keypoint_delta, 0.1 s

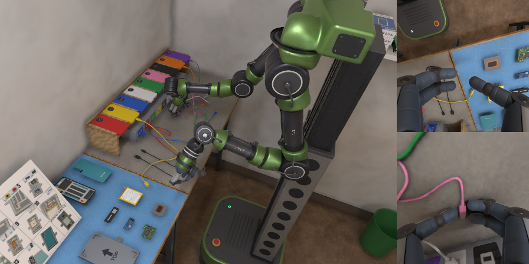R -13 1059 1284, -3 100 7, -68 4 -73, 15, tips 0 -16 130, 12 16 131, -12 16 130. L 22 941 726, -7 100 2, -66 -3 -75, 18, tips 0 18 129, 12 -17 131, -12 -17 131. Base. Camera 1063, 6 68 73, 100 -9 0

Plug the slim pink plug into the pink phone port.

R500501500497500497503500503t500500500i500500500m500500500 L500500500503500503497500497t500500500i500501500m500500500 B500500500
